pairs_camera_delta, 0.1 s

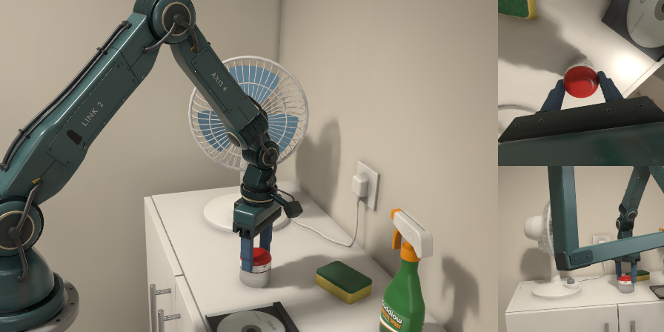R 14 178 1128, -3 93 36, -49 30 -82, 61. Camera 1426, 3 -93 -36

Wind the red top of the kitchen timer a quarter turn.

position x=+0 y=+4 z=+2 rotation rx=-0.4 ry=+3.2 rz=+0.9 grip=-13
